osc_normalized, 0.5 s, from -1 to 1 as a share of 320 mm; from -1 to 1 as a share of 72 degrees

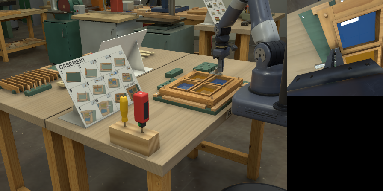R 368 -179 94, 0 0 -100, 0 100 0, 8. Base. Camera -336 1410 642, 57 -73 -38, -80 -60 -4

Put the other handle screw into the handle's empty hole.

[0.001, -0.001, -0.031, 0.000, 0.000, 0.000, 1.00, 0.000, 0.000, 0.000]
